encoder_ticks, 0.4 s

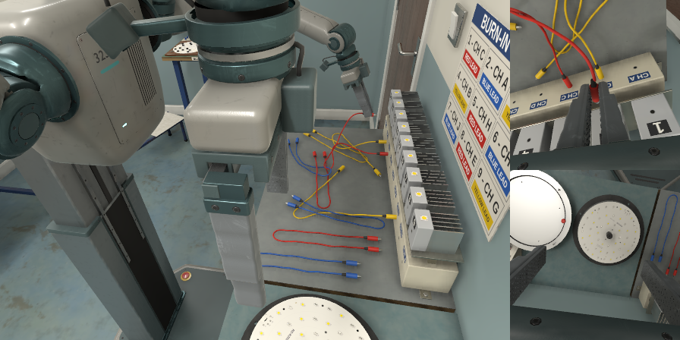R joints -22 132 31 121 -55 73 -135, 463 -330 474, 0 0 -100, 0 100 0, 128. L joints 69 72 -87 99 72 -51 21, 632 488 155, 41 -9 -91, 20 98 -1, 11. Torso joints 831. Base. Camera 522 -537 720, -22 75 -62, 97 21 -9
1796,3555,2401,3424,1426,2875,514,128,2829,2865,1062,3175,2867,1472,2286,11,831,0,0,2048

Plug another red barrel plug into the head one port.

1795,3556,2401,3422,1426,2875,513,128,2829,2857,1085,3068,2894,1460,2285,0,831,0,0,2048
